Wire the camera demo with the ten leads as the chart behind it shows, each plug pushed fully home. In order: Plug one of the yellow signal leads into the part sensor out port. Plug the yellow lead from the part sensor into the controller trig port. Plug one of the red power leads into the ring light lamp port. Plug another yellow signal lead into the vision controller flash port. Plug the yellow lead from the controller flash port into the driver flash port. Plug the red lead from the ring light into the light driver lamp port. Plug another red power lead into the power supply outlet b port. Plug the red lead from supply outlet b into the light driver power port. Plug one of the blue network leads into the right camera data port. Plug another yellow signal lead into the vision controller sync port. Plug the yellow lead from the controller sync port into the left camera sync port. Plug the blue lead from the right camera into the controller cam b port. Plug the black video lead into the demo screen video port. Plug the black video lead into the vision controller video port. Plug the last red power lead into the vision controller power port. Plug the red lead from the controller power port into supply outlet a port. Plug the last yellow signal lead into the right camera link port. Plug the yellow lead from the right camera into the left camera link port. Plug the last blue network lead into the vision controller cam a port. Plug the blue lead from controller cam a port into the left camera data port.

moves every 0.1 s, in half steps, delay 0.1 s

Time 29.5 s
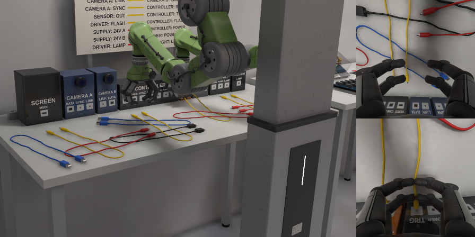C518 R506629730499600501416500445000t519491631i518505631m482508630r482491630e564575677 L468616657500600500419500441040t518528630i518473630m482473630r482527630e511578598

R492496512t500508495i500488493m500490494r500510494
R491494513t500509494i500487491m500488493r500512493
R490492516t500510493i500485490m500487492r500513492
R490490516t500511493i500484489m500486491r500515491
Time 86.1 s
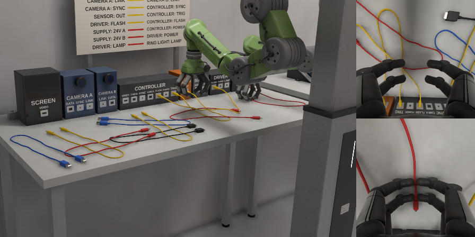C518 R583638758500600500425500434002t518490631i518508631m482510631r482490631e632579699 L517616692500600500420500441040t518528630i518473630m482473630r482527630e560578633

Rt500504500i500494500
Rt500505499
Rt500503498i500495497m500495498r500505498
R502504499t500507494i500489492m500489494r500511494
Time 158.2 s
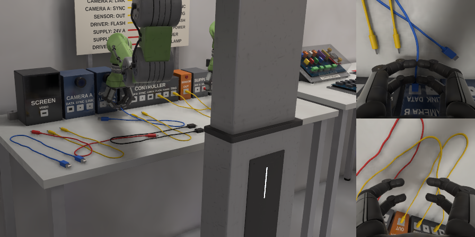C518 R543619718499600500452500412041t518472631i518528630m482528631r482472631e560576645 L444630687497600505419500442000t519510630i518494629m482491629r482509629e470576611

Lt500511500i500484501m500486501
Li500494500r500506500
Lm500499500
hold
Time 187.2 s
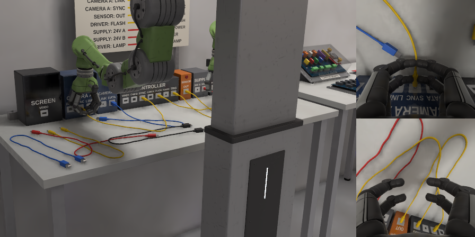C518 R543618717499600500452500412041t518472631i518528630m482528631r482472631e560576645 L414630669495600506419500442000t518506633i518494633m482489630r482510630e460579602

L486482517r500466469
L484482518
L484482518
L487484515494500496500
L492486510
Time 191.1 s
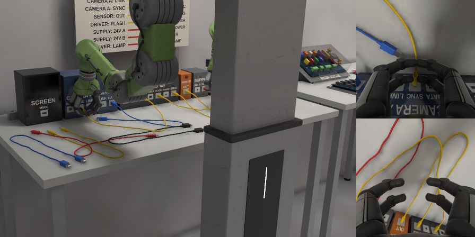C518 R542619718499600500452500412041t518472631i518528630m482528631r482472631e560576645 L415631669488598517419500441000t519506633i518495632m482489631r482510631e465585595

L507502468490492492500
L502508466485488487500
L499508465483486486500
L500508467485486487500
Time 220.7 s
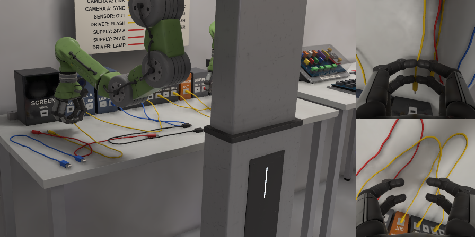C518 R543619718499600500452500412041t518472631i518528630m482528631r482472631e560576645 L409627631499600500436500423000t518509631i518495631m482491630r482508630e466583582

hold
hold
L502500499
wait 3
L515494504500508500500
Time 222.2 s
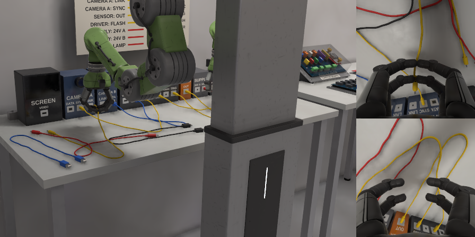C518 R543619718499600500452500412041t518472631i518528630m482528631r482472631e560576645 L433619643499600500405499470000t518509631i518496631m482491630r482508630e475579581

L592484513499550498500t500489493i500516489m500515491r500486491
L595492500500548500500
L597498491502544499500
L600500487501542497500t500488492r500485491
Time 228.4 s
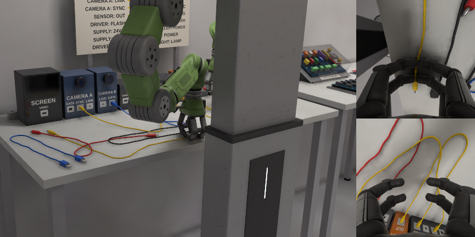C518 R543619718499600500452500412041t518472631i518528630m482528631r482472631e560576645 L515637625500600501449500586000t518510631i518494631m482491630r482509630e482587556

Lt500517501i500479500m500483501
Li500487500
hold
hold
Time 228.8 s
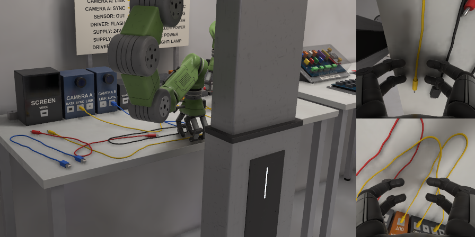C518 R543619718499600500452500412041t518472631i518528630m482528631r482472631e560576645 L515637625500600501449500586040t518528631i518473630m482473631r482527630e482587556

Lt500499499
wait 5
L499498498
L499492498
L498484496
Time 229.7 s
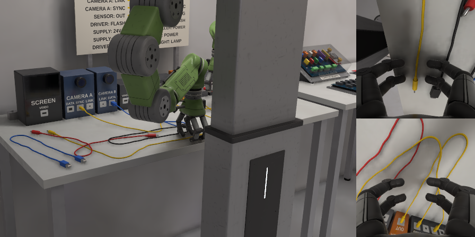C518 R543619718499600500452500412041t518472631i518528630m482528631r482472631e560576645 L515637625500600501449500586040t518528630i518472630m482472631r482528630e482587556

L498476496
L498468496
L497458499
L496454506498498501500
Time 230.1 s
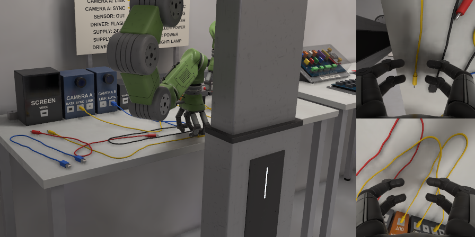C518 R543619718499600500452500412041t518472631i518528630m482528631r482472631e560576645 L514632625501600501449499586040t518528630i518472630m482472631r482528630e482585556

L495460527498494501500
L494472549500488500500
L491486572500484500500
L488498585500484500500
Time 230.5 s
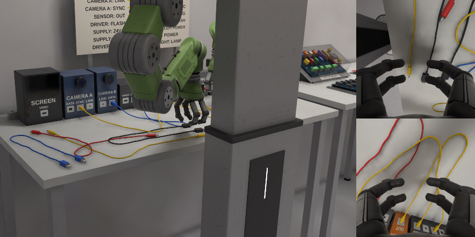C518 R543619718499600500452500412041t518472631i518528630m482528631r482472631e560576645 L513624631501600501445500583040t518528630i518472630m482472631r482528630e485582561

Re500502500 L489506576501486502500e518496562
L491512561503490501500
L493512538
L498510519
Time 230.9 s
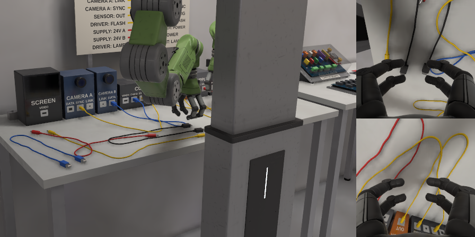C518 R543619718499600500452500412041t518472631i518528630m482528631r482472631e560576645 L511625648500600500436500577040t518528630i518472630m482472631r482528630e490581576

L498506505
hold
hold
L499500498500502500500
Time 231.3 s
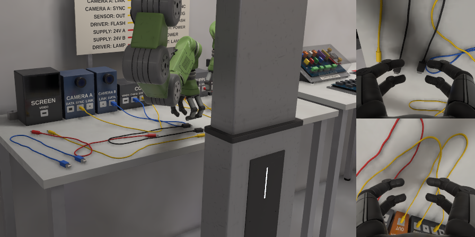C518 R543619718499600500452500412041t518472631i518528630m482528631r482472631e560576645 L510627650500600501436500577040t518528630i518472630m482472631r482528630e490582578

L494500501500510500500
L485498505500520500500
L473498508500534500500
L465500510500542500500
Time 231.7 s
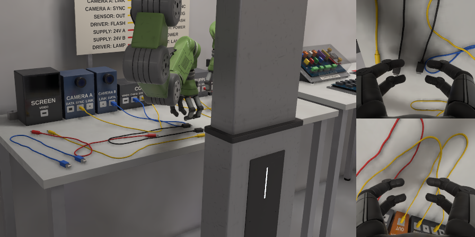C518 R543619718499600500452500412041t518472631i518528630m482528631r482472631e560576645 L508627651500600500442500582040t518528630i518472630m482472631r482528630e490581578

L470500507500538500500
L480498505500526500500
L490500502501514502500
hold
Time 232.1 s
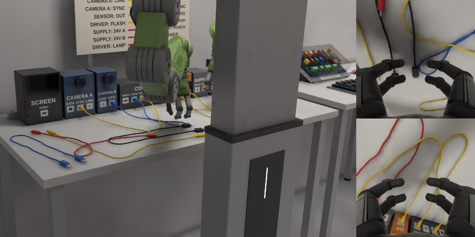C518 R543619718499600500452500412041t518472631i518528630m482528631r482472631e560576645 L502627653501600500466501594040t518528630i518472630m482472631r482528630e489580579

hold
hold
L497502495500498500500t500494500i500505500m500506500r500495500
L494506492500494500500t500489500i500511500m500511500r500489500
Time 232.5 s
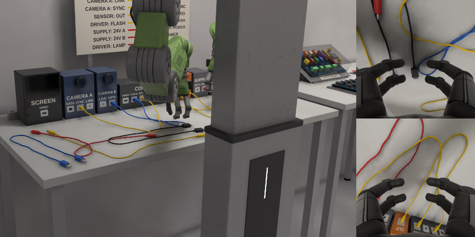C518 R543619718499600500452500412041t518472631i518528630m482528631r482472631e560576645 L502627653500600500468500595040t518527630i518472630m482472631r482528630e489580579

L491510491500492500500t500489500i500512500m500512500r500488500
L488514488502490499500t500492500i500510500m500505500r500495500
L488516488502490499500i500505500m500505500r500495500
L488516488500490500500t500506500i500502499m500503499r500497499
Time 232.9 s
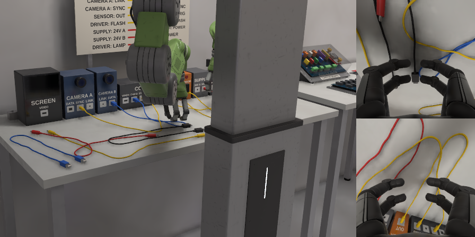C518 R543619718499600500452500412041t518472631i518528630m482528631r482472631e560576645 L500630652500600500462500592015t518515630i518484630m482483631r482517630e488581577

L488516488500490500500t500502499i500507497m500509497r500491497
L488516488500492500500t500498500i500501500m500501500r500499500
L491518491500494500500t500496499i500504499m500504499r500497499
L497520495500496500500t500498501i500498502m500497502r500503502
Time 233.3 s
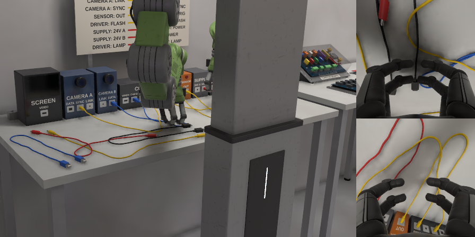C518 R543619718499600500452500412041t518472631i518528630m482528631r482472631e560576645 L497634649500600500456500590012t518516630i518488629m482488629r482512629e488583574

L501518497m500498501
L504514500t500499501
L513508505
L519504507i500499500
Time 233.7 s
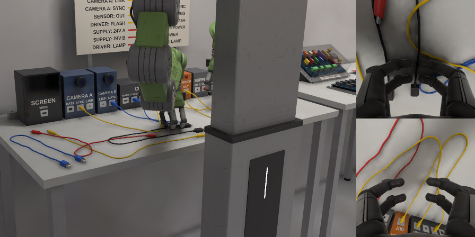C518 R543619718499600500452500412041t518472631i518528630m482528631r482472631e560576645 L498637650500600500455500589011t518514631i518487631m482487630r482514631e488585574

L519500507
L513498505
L507498501
hold
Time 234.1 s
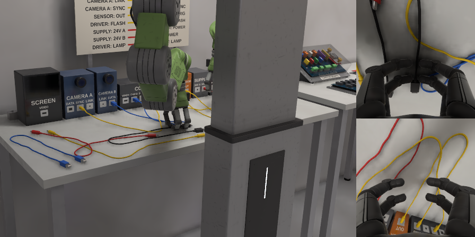C518 R543619718499600500452500412041t518472631i518528630m482528631r482472631e560576645 L501638651500600500455500589012t518514631i518486631m482487630r482514631e488585576

hold
L502500499500502500500
L503500501500504500500
L503498501500506500500
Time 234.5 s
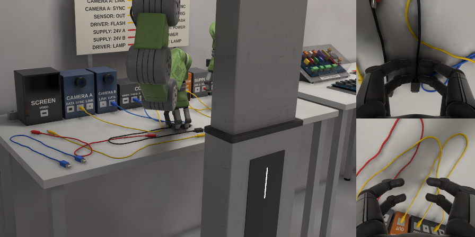C518 R543619718499600500452500412041t518472631i518528630m482528631r482472631e560576645 L502638652500600500456500590012t518514631i518486631m482486630r482514631e488585576

L503498501500506500500
hold
hold
hold
L501500497500502500500t500495500i500505500m500505500r500495500
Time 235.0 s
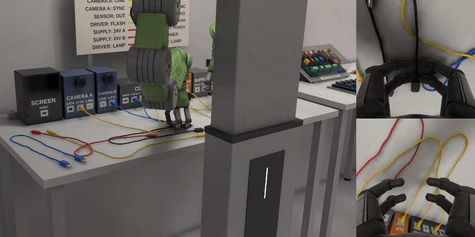C518 R543619718499600500452500412041t518472631i518528630m482528631r482472631e560576645 L502638652500600500458500591012t518514631i518486631m482486630r482514631e489585577

hold
L502500499500502500500t500495500i500505500m500505500r500495500
L503500501t500496500i500505500m500505500r500495500
L500500500502502499500t500496500i500505500m500500499r500499500
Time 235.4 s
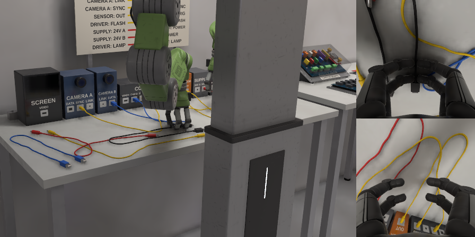C518 R543619718499600500452500412041t518472631i518528630m482528631r482472631e560576645 L502638652500600500460500591003t518509631i518490631m482490631r482510631e489585577

Lt500496499i500506499m500500499r500500499
Lt500495499i500506499
Lt500497497i500505497m500505498r500495497
L501502497t500494494i500511492m500511494r500488494
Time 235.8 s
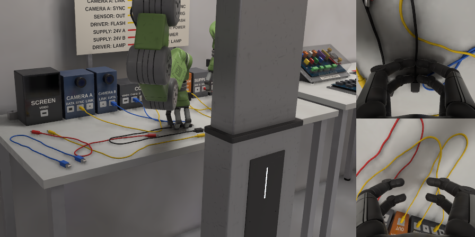C518 R543619718499600500452500412041t518472631i518528630m482528631r482472631e560576645 L502638653500600501460500592000t518507632i518492632m482490631r482510631e489585577

Lt500490492i500516489m500516491r500483491
Lt500489492i500516489m500516490r500484490
L499498498
L499492498
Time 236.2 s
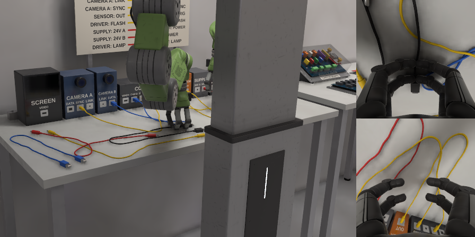C518 R543619718499600500452500412041t518472631i518528630m482528631r482472631e560576645 L503638653500600500460500592000t518507630i518493630m482492630r482508630e489585577

L499482498
L501468497
L501456497
L499460498
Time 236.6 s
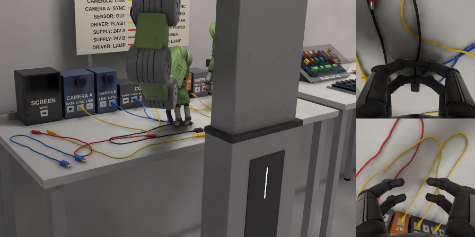C518 R543619718499600500452500412041t518472631i518528630m482528631r482472631e560576645 L503634653501600501460500592000t518507630i518493630m482492630r482508630e489584577

L499468498t500490493
L501482497
hold
hold
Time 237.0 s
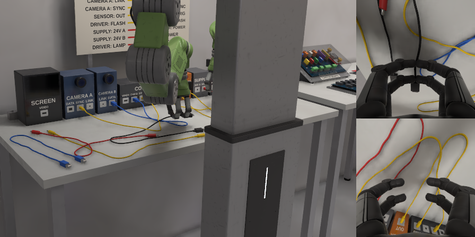C518 R543619718499600500452500412041t518472631i518528630m482528631r482472631e560576645 L503627653501600501460500592000t518507630i518493630m482492630r482508630e489581578

hold
hold
L491496500500488500500
L481492502500474500500
L468484506500454500500
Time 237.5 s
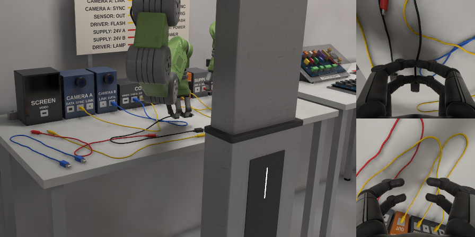C518 R543619718499600500452500412041t518472631i518528630m482528631r482472631e560576645 L502627653500600500457500590000t518507630i518493630m482492630r482508630e489581578

L458480508500438500500
L452478511500428500500
L449476513498422501500
L447476513498422501500
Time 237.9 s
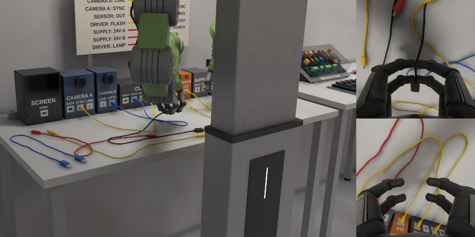C518 R543619718499600500452500412041t518472631i518528630m482528631r482472631e560576645 L493623655501600501423500564000t518507630i518493630m482492630r482508630e488581580

L446478512501424502500
L434482506501426502500
L423486500500430500500
L414490495500434500500
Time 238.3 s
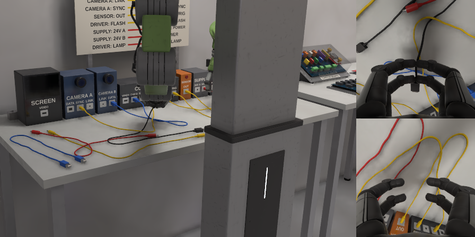C518 R543619718499600500452500412041t518472631i518528630m482528631r482472631e560576645 L480619658500600500401500510000t518507630i518493630m482492630r482508630e485580584

L405492491500436500500
L404494487501442502500
L402498483499452503500
L403502476498468501500
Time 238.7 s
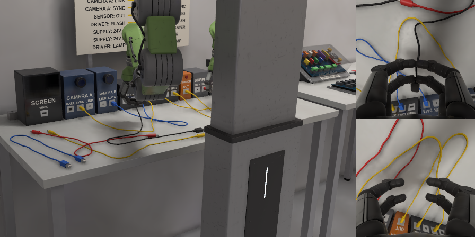C518 R543619718499600500452500412041t518472631i518528630m482528631r482472631e560576645 L460617656500600501407501462000t518507630i518493630m482492630r482508630e480581586

L401504471501480502500
L401506466501488502500
L400506464499492503500
L401506466499492503500
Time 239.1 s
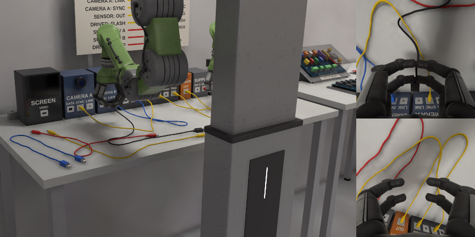C518 R543619718499600500452500412041t518472631i518528630m482528631r482472631e560576645 L439618651501600500416501446000t518507630i518493630m482492630r482508630e474581587

L402510468501494502500
L400512469
L401514471
L400516473499500503500
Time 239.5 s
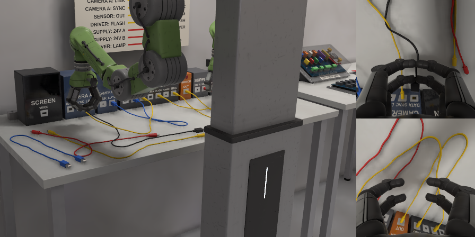C518 R543619718499600500452500412041t518472631i518528630m482528631r482472631e560576645 L417621644501600500419501442000t518507630i518493630m482492630r482508630e465581588

L404518478
L420520488
L436520501
L459518512503502503500
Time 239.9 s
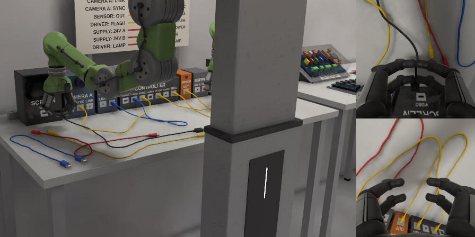C518 R543619718499600500452500412041t518472631i518528630m482528631r482472631e560576645 L396625639501600499419500442000t518507630i518494630m482492630r482508630e453580591

L478516519
L490510516
L496504511
hold
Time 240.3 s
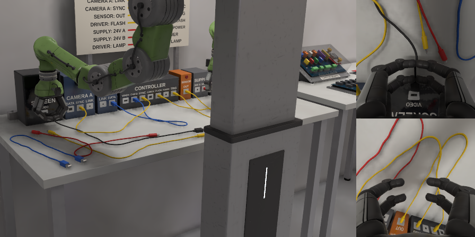C518 R543619718499600500452500412041t518472631i518528630m482528631r482472631e560576645 L389629642500600500418501442000t518507630i518494630m482492630r482508630e448579594

L503498501501500502500
L502498499
hold
hold
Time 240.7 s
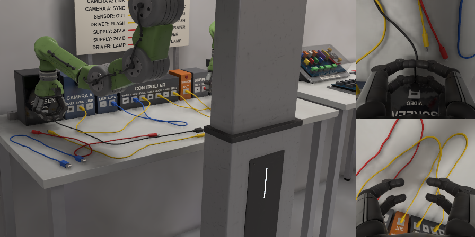C518 R543619718499600500452500412041t518472631i518528630m482528631r482472631e560576645 L389629643499600501418500442000t518507630i518494630m482492630r482508630e449579594

hold
L502498499
L501498502
L500498504
L498498505
L496496506
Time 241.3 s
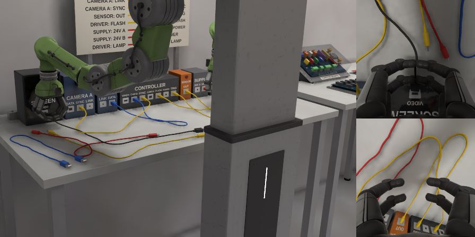C518 R543619718499600500452500412041t518472631i518528630m482528631r482472631e560576645 L389629644499600501418500442000t518507630i518494630m482492630r482508630e448579595

L494498507
L494500507
L494500507
L493498510
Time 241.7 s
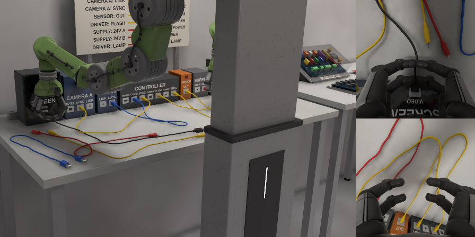C518 R543619718499600500452500412041t518472631i518528630m482528631r482472631e560576645 L388629645499600501418500442000t518507630i518494630m482492630r482508630e447578596

L492496510
L491494513
L489494514
L491494513
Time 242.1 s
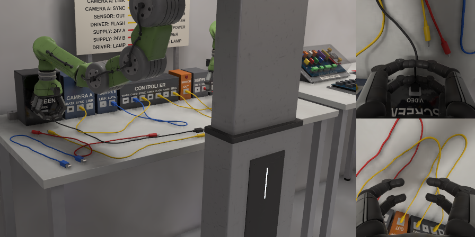C518 R543618717499600500452500412041t518472631i518528630m482528631r482472631e560576645 L387629646499600501418500442000t518507630i518494630m482492630r482508630e446578597

Lm500515491r500485491
L497496503t500493496i500511494m500511494r500489494
L502498499t500496498i500507497m500507497r500493497
L503500497t500497498i500505497m500506497r500495497
